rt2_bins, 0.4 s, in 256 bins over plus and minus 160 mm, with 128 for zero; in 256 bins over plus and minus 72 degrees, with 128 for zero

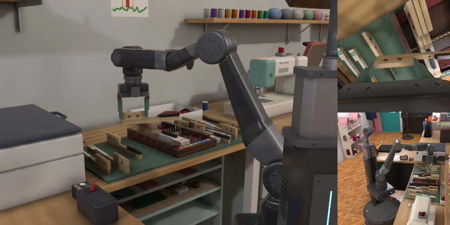R 413 483 140, 0 0 -100, 31 -95 0, 89. Base. Camera -905 351 469, 97 0 -24, 0 -100 0

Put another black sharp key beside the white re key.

0 160 123 128 128 128 71 78 128 128 128
